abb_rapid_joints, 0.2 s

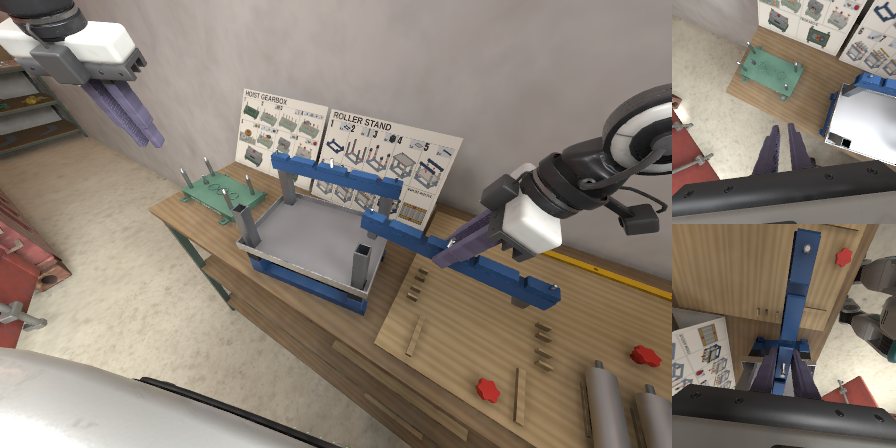R joints 118 46 -110 115 -70 61 170, 433 -99 212, 12 35 -93, -96 28 -2, 25. L joints 128 73 -96 97 -89 108 -141, 446 463 347, 25 15 -96, 30 -95 -6, 16. Torso joints 399. Base. Head 15 45. Camera 149 21 530, 68 19 -71, 27 -96 0
T_ROB_R: MoveAbsJ [117.6,46.0,-109.6,115.1,-69.8,61.4,169.8], vmax, fine, tool0;
T_ROB_R: g_MoveTo 24.8;
T_ROB_L: MoveAbsJ [127.6,72.7,-96.1,97.2,-89.1,108.2,-140.9], vmax, fine, tool0;
T_ROB_L: g_MoveTo 15.7;
Set_torso [398.6];
Set_base [0.0,0.0,0.0];
Set_head [15.4,45.3];

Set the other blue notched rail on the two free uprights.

T_ROB_R: MoveAbsJ [124.1,35.8,-112.0,112.2,-63.5,57.6,172.7], vmax, fine, tool0;
T_ROB_R: g_MoveTo 0.0;
T_ROB_L: MoveAbsJ [127.6,73.0,-96.1,97.3,-89.1,108.2,-140.9], vmax, fine, tool0;
Set_base [0.0,-0.1,0.0];
